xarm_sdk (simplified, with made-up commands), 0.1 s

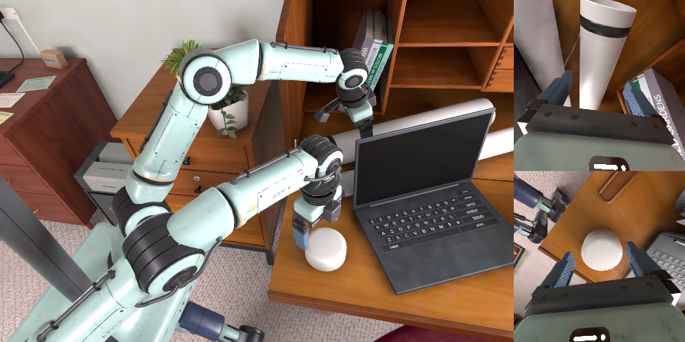R 286 281 83, 0 -1 -100, 46 89 -1, 94. L 331 589 138, 13 35 -93, -52 82 23, 94. Camera 365 -129 726, -31 62 -73, 94 32 -12
right.set_servo_cartesian([285.6, 280.8, 82.9, -179.7, 0.1, 152.6])
right.set_gripper_position(850)
left.set_servo_cartesian([331.4, 589.3, 137.8, 165.9, 16.8, -152.0])
left.set_gripper_position(850)

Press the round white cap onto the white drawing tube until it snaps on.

right.set_servo_cartesian([285.4, 280.7, 83.3, -179.7, 0.1, 152.6])
left.set_servo_cartesian([332.7, 594.9, 121.6, 165.9, 17.5, -151.6])
